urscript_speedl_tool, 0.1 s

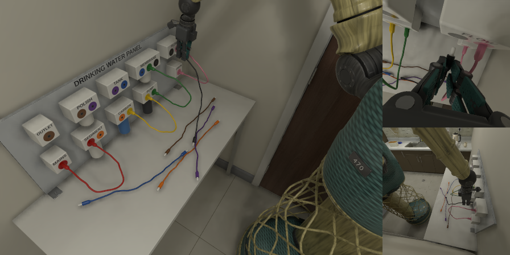R -19 556 1000, -11 99 8, 54 -1 84, 13. Base. Camera 867, 3 72 69, 100 -4 0

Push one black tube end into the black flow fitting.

speedl(in_tool([0.059, 0.000, 0.008, 0.00, 0.00, 0.00]), a=5)
rq_move(255)
set_base([0.000, 0.000, 0.00])
